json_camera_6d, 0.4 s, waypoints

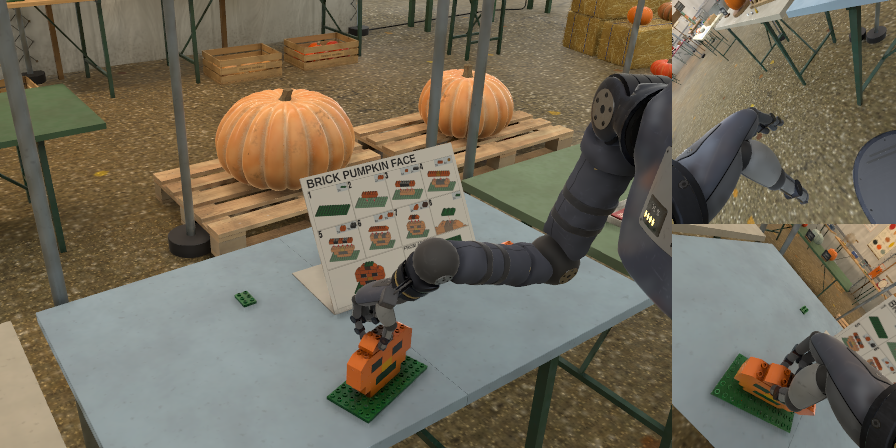R 63 203 1207, -1 88 47, -78 -30 55, 15, tips 15 25 124, 15 65 125, 7 45 63, -10 43 56, -22 42 51. L 385 474 837, 4 86 50, 98 -12 13, 96, tips 15 12 123, 21 -106 124, 4 -106 125, -13 -107 122, -28 -104 102. Base. Camera 1676, 2 -88 -48
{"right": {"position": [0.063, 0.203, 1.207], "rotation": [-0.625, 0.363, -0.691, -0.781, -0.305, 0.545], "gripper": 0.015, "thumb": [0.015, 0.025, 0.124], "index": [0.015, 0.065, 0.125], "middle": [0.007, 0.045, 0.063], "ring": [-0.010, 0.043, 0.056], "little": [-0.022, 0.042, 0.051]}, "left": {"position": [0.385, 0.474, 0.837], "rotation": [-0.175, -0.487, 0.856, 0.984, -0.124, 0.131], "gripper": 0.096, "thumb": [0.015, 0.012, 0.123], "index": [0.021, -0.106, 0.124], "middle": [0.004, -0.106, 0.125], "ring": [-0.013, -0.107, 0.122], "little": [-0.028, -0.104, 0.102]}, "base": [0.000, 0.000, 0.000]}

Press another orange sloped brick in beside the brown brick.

{"right": {"position": [0.064, 0.213, 1.213], "rotation": [-0.625, 0.363, -0.691, -0.781, -0.305, 0.545], "gripper": 0.000, "thumb": [0.019, 0.060, 0.110], "index": [0.022, 0.032, 0.109], "middle": [0.007, 0.045, 0.063], "ring": [-0.011, 0.044, 0.055], "little": [-0.021, 0.041, 0.051]}, "left": {"position": [0.385, 0.474, 0.837], "rotation": [-0.176, -0.486, 0.856, 0.984, -0.124, 0.131], "gripper": 0.096, "thumb": [0.015, 0.012, 0.123], "index": [0.021, -0.106, 0.124], "middle": [0.004, -0.106, 0.125], "ring": [-0.013, -0.107, 0.122], "little": [-0.028, -0.104, 0.102]}, "base": [0.000, 0.000, 0.000]}
